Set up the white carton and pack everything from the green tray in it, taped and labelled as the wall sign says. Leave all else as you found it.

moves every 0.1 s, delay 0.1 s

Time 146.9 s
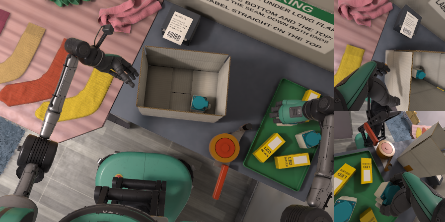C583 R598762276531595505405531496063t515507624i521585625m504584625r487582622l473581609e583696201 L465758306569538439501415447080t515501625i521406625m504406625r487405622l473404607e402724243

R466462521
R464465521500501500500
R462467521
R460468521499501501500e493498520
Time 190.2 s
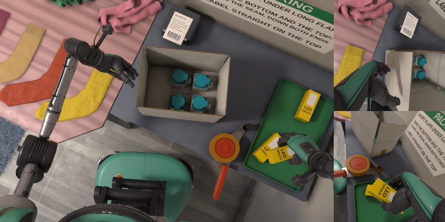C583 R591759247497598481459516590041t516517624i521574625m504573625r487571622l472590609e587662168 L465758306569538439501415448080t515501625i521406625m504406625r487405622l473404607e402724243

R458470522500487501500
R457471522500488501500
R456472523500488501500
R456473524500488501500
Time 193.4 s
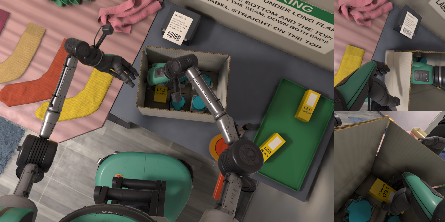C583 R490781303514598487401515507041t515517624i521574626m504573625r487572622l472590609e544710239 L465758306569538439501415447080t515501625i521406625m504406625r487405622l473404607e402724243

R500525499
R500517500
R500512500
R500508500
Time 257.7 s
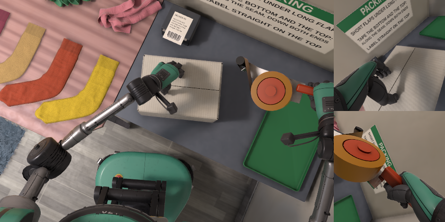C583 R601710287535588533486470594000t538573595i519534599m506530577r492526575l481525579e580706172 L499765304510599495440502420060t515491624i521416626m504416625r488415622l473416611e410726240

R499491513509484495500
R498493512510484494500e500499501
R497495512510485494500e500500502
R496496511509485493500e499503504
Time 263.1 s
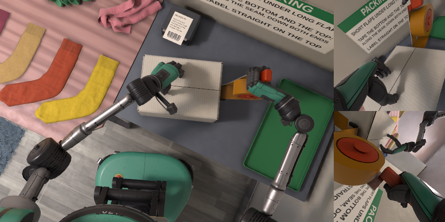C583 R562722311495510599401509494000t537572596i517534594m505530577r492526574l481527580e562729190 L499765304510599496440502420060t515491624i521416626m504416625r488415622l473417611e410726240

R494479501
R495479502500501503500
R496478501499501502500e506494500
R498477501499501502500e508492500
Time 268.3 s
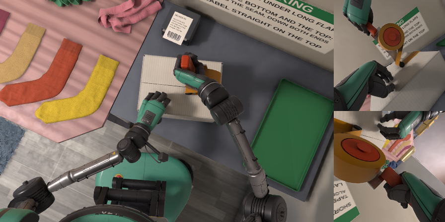C583 R510708315502516599413550494000t537572597i517535592m506530576r492525574l481526579e564722205 L493764283527587541461549422009t516463624i521440625m504440625r487439622l473437609e394742210

R481507503499500496500 Lt498517503
R481507503499500497500t496512487i499500499e487508509 Lt498518502
R481507503500500497500t495512488
R480507503500500497500i499500498 Lt498519502
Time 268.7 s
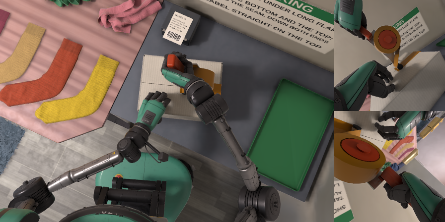C583 R504709316503517599417555493000t537572597i517535592m506530576r492525574l481526579e561723209 L493764283527587541461549422009t515464624i521440625m504440625r487439622l473437609e394742210

R480507503500500497500 Lt498519503
R478508503500500497500
R476509503500500496500i499501498 Lt498519503
R474510504499500496500
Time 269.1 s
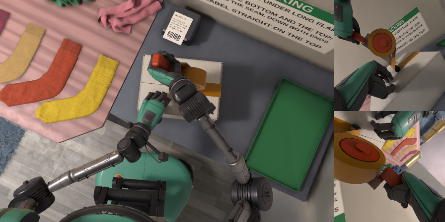C583 R494710317504516599422562493000t537572597i516535590m505530576r492526574l481526580e555724217 L493764284527587541461549422010t515465623i521440625m504440625r487439622l473437609e394742210

R474510504499500497500 Lt498520503
R474510504500500498500
R474510503500500498500e480507507
R474510503500500498500t496512487i499501499 Lt497520503
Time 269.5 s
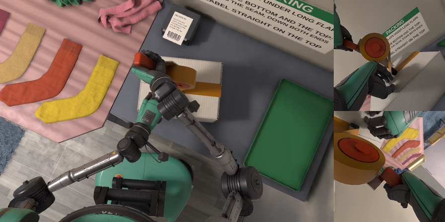C583 R483712318506517598428569492000t537572597i516535589m505530576r492526574l481526580e547725223 L493764284527587542461549422011t515466624i521440625m504440625r487439622l473437609e394742210

R474510503500500498500t495512488
R474511504500500498500i499501498 Lt497520503
R473510504500500498500
R474510503500500498500
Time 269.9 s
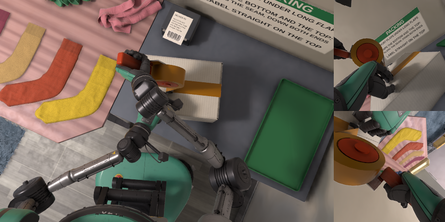C583 R473714319507517598434575491000t537572597i516536587m505530576r492526574l481527580e539724229 L493764284527587541461549422011t515466624i521440625m504440625r487439622l473437609e394742210

R474510503500500499500i499501499
R474510503500500499500
R474509504500500499500
R474509504500500499500
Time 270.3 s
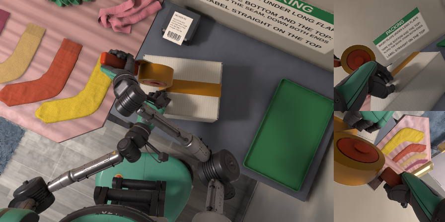C583 R462717320508518598440579491000t537571598i515536586m505530576r492526574l481527580e531723233 L493764284527587541461549422011t515466624i521440625m504440625r487439622l473437609e394742210

R474509503500500499500e487493510
R474509503500500499500e487492510
R474508504500500499500
R474508503500500498500
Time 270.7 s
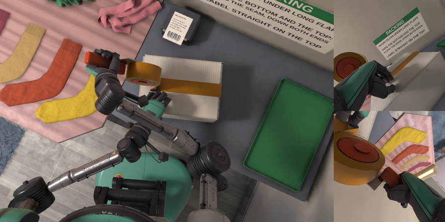C583 R452719322510517598446584490000t537571598i515536586m505530576r492526574l481527580e523719239 L493764284527587541461549422011t515466624i521440625m504440625r487439622l473437609e394742210

R474508503500500498500
R475508503499500498500
R475508503499500498500
R475507503500500499500e482492506
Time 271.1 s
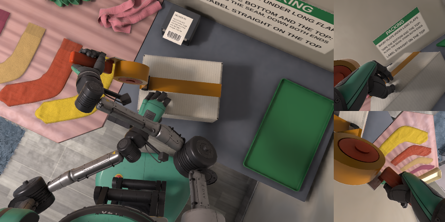C583 R441721323511518598453588490000t537571597i515536586m505530576r492526574l481527580e513715242 L493764284527587541461549422011t515466624i521440625m504440625r487439622l473437609e394742210

R476506503500500500500e486488508
R478506503500500500500e489485509
R482505503500500499500t496511488i499500499e490484508
R488509501499499498500t495512488e494486507 Lt498519502
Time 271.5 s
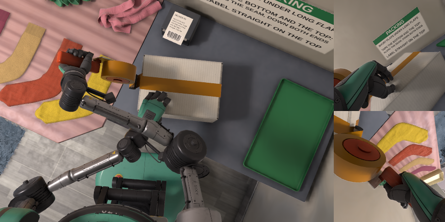C583 R432724324512517598455589490000t537572597i516537586m506530577r492525574l481525579e507709245 L493764284527587541461549422012t515466624i521440625m504440625r487439622l473437609e394742210

R496514501499499497500i499501498e500490505
R505513500499500496500l502499498e506493504
R511509499t494512488e510495504
R514504499499500497500i498500497e515494504
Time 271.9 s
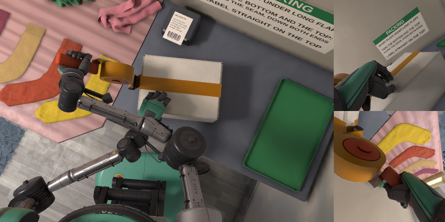C583 R432729324512517598458590490000t537573598i516537586m506530577r492525574l481526579e509706247 L493764284527587541461549422012t516466624i521440625m504440625r487439622l473437609e394742210

R515501499e514495504
R512502499 Lt497518503
R509507499t496512487
R507512500t495512488
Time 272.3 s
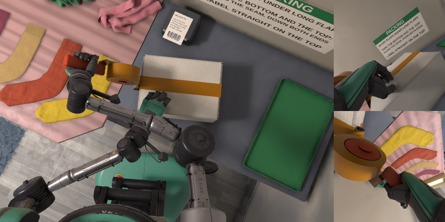C583 R437731323512517598457590490000t537573598i516537586m506530576r493525574l481525579e515706247 L493764284527587541461549422011t516466624i521440625m504440625r487439622l473437609e394742210

R505513500
R504509500t494512488
Lt496519502
R503500501t494512488
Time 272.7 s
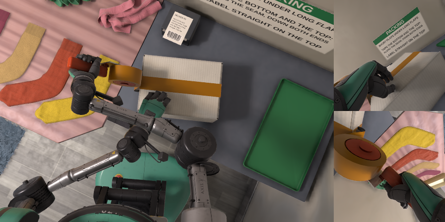C583 R437735323512517598456589490000t537573598i516537586m506530577r493525574l482525578e515708247 L493764284527587541461549422011t516466624i521440625m504440625r487439622l473437609e394742210

hold
R500499501
R487499502e482490504
R472497504e470480508 L499506500
R467489504t496512487e467471510 L498498500
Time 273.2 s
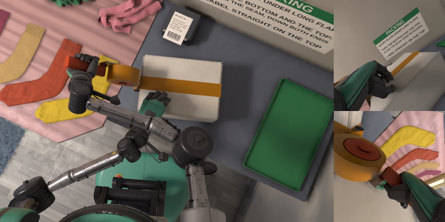C583 R432734324513517598458590490000t537573598i516537586m506530577r492525574l481525579e509704248 L494763284527587541461549422012t514467624i521440625m504440625r487439622l473437609e394742210

R473481503t495512488e475470509 L498489500
R489472502499499500500t494512488e493475508 L499489499
R505468500499499503500e510485507 Lt500501500
R514466501499500505500e518491505 Lt502487498
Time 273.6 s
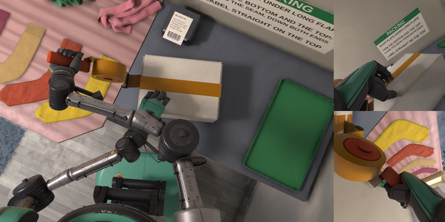C583 R426724325512517598456589490000t537573598i516537586m506530577r492525574l481525579e506695251 L493760283526588541461548422029t512483626i521440625m504440625r487439622l473437609e394742211

R514466501500500506500e517491505 Lt503484498
R512466502500500505500
R513468501500500505500
R525474500500500506500
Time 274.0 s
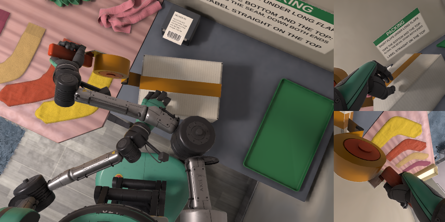C583 R432710326510517598448585490000t537573598i516537586m505530577r492525574l481525579e514691253 L493760284526588541461548422013t515468625i521440625m504440625r487439622l473437609e394742211

R539481499500500507500
R551487498500500507500 L501500500t500499500
R556491497500500508500
R556492497500501508500
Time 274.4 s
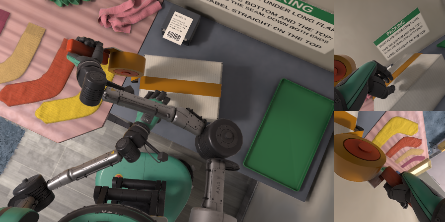C583 R451704325507517598438578491000t537573598i516537586m505530577r492525574l481525579e535694250 L493760284526588541461548422012t515467625i521440625m504440625r487439622l473437609e394742211

R555493496500501507500
R555493496500500507500
R555493497500500507500
R556493497500500508500
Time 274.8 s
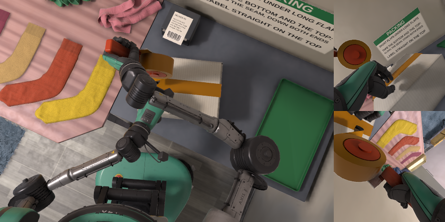C583 R475701324505517598428569492000t537573598i516537586m505530577r492525574l481525579e556696239 L493760284526588541461548422012t515467625i521440625m504440625r487439622l473437609e394742211

R555493497500501508500
R552493497501503508500
R547493497502506509500
R537495496503511509500
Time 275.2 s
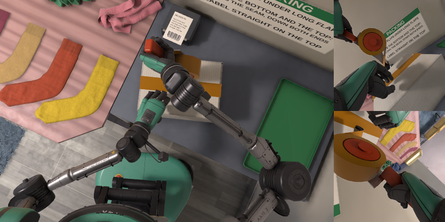C583 R497699322507515599419559497000t537573598i516537586m505530577r492525574l481525579e572695224 L493760284526588541461548422012t515467625i521440625m504440625r487439622l473437609e394742211

R528497496503514509500
R523498496504516509500
R523498496505516510500
R523499495505516510500
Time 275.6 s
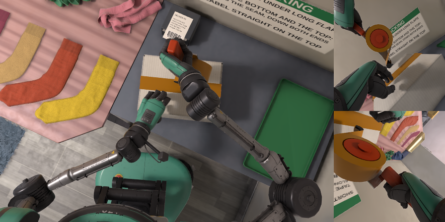C583 R508698321524512596413548515000t537573598i516537586m505530577r492525574l481525579e575696218 L493760284526588541461548422012t515467625i521440625m504440625r487439622l473437609e394742211

R523499493504516509500
R523500492504516509500
R522501492505516510500
R522501492506516510500
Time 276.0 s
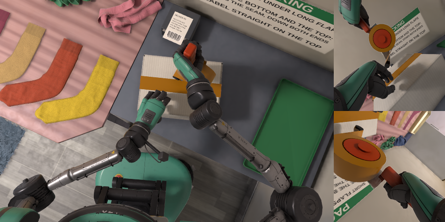C583 R519698318544510589414533538000t537573598i516537586m505530577r492525574l481525579e577700212 L493760284526588541461548422012t515467625i521440625m504440625r487439622l473437609e394742211

R522501491506516510500
R522503490505516509500
R521504489505515509500
R520504489506515510500
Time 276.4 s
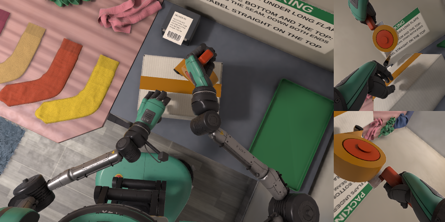C583 R530700314563511577423514562000t537573599i516537586m505530577r492525574l481525579e577705205 L493760284526588541461548422012t515467625i521440625m504440625r487439622l473437609e394742211

R521504488507516510500
R520505487507516510500
R519506487506515510500e498508492
R519507486506515510500e497508492
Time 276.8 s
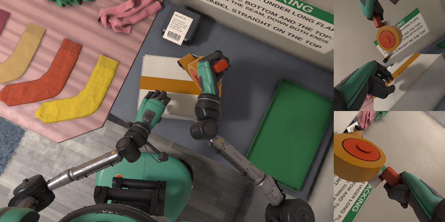C583 R539702308577514562438496578000t537573599i516537586m505530577r492525574l481526579e576709201 L493760284526588541461548422012t515467625i521440625m504440625r487439622l473437609e394742211

R520508485507515510500e496510492
R519509484508515510500e495511492
R518509484508515510500e495511493
R517509483507515510500t496512487e494510493
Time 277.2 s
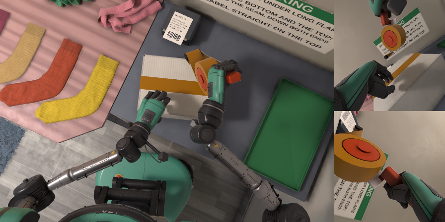C583 R548706301586520546458479588000t537572599i516537586m505530577r492525574l481526579e575713197 L493760284526588541461548422012t515467625i521440625m504440625r487439622l473437609e394742211

R517511482507515510500t495512488e493511492
R516512481508515510500i498501497e493511492
R516513480508515511500e494511492
R515514480509515511500i499501497e493511491
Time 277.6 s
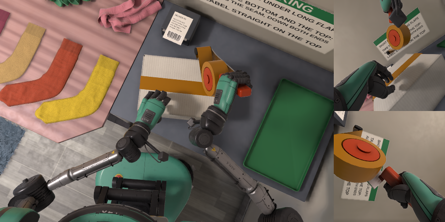C583 R556712292591529530481465592000t537572599i515537586m505530577r492525574l481526579e573717193 L493760284526588541461548422012t515467625i521440625m504440625r487439622l473437609e394742211

R515514479509515510500t494512488e493510491
R514515478509515510500e493509490
R513516478509514511500
R512516477509514511500
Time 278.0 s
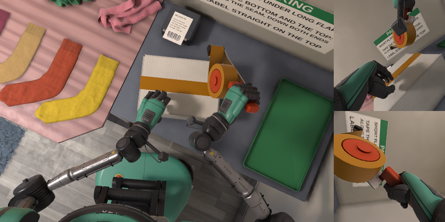C583 R563719283591539515506452588000t537572599i516537586m505530577r492525574l481526579e570721188 L493760284526588541461548422012t515467625i521440625m504440625r487439622l473437609e394742211

R511518476509514511500
R510519475510514511500
R509520475510514511500e486514483
R507521474510514511500e477521477
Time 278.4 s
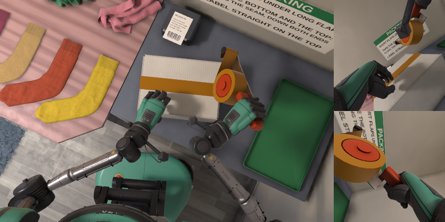C583 R567728272586551503531444577000t537572599i516537586m505530577r492525574l481526579e566725182 L493760284526588541461548422012t515467625i521440625m504440625r487439622l473437609e394742211

R506522473510514512500e469524472
R505523472510513512500e468521471
R503524472511513511500e467517471
R502525472511513511500e467514472
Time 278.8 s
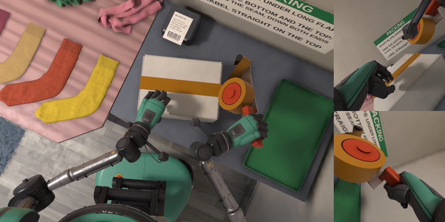C583 R569740260576565495554441560000t537572599i516537586m505530577r492525574l481526579e554734169 L493760284526588541461548422012t515467625i521440625m504440625r487439622l473437609e394742211

R500526472511512511500e472508473 L498498501499500499500
R498527471511512512500e478504474 L488495506495498495500
R496528471511512512500e481501474 L476491511490497491500
R494530471511511513500e481498474 L471491514488497489500
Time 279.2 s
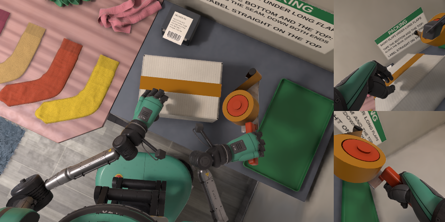C583 R569752248563577493573445540000t537572599i516537586m505530577r492525574l481526579e543736158 L488758286531589535466544417012t515467625i521440625m504440625r487439622l473437609e390741212

R491530471511511513500e480496473 L471493517488497489500
R488531471511511513500e478495473 L472496518487496489500
R487533471511511514500e478493472 L473498518487496489500
R484535471510510514500e478491472 L474501518487496489500
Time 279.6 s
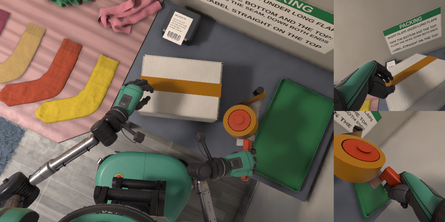C583 R564767235546589496587456520000t537572599i516537586m505530577r492525574l481526579e535734147 L477756293544587520478533408012t515467625i521440625m504440625r487439622l473437609e381737214

R480535472510509514500e479489473 L475503519488497489500
R476536473511508515500e486486475 L475504518488497489500
R474537474510508515500e489485477 L475505517487496489500
R473537478509507514500e494487483 L475507516487496489500
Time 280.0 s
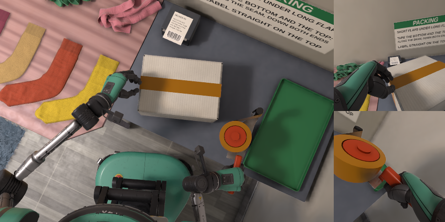C583 R554783224526596504596473504000t537572599i516537586m505530576r492525574l481526579e528729137 L466758300557582507487518402012t515467625i521440625m504440625r487439622l473437609e374733216

R476535483507506512500e495491488 L475507515487497489500
R486532490505503508500e497497495 L474508513487497489500
R494526496e498502500 L476508510488497490500e484489504
R499514500 L485506505493498494500e490493502
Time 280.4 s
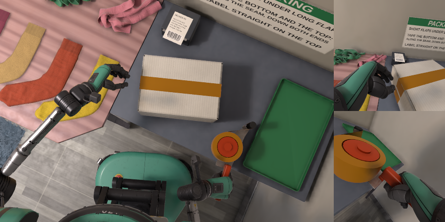C583 R547798219515598509599485497000t537572599i516537586m505530576r492525574l481525579e526727135 L456761306570572497494501400012t515467625i521440625m504440625r487439622l473437609e367728218

L495501502498499498500e497497501
hold
hold
hold
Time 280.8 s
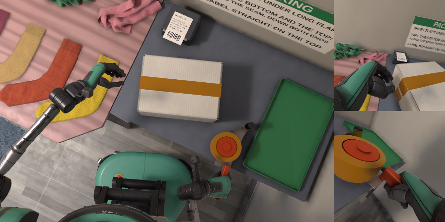C583 R547799219515599509599485498000t537572599i516537586m505530576r492525574l481525579e526728135 L455761306571570496495499400012t515467625i521440625m504440625r487439622l473437609e366728218

R500499500
R500502500502500500500
R499508500503500500500e504501502
R499512500e508502504
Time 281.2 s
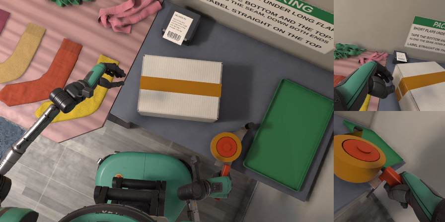C583 R547801219515598509599485497000t537572599i516537586m505530576r492525574l481525579e527728136 L455761306571570496495499400012t515467625i521440625m504440625r487439622l473437609e366728218

R500512500502500501500e506502504
R500509500
R500506500
R499503500
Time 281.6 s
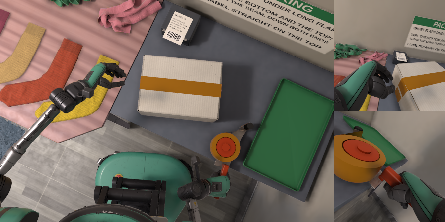C583 R547806219514599510599486497000t537572599i516537586m505530576r492525574l481525579e528729137 L455761306571570496495499400012t515467625i521440625m504440625r487439622l473437609e366728218

hold
hold
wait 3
R500498499502500499500
hold
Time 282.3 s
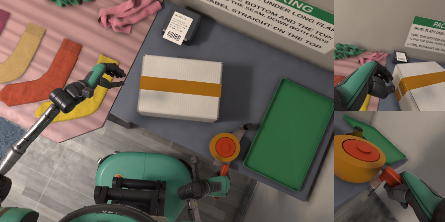C583 R547806219514599510599486497000t537572599i516537586m505530576r492525574l481525579e528729137 L455761306571570496495499400012t515467625i521440625m504440625r487439622l473437609e366728218

hold
hold
R499499500500500500500t498506494i499500499m500500499r500500498l501499499
Rt500499500i500501500m499500500r500499500l500499500
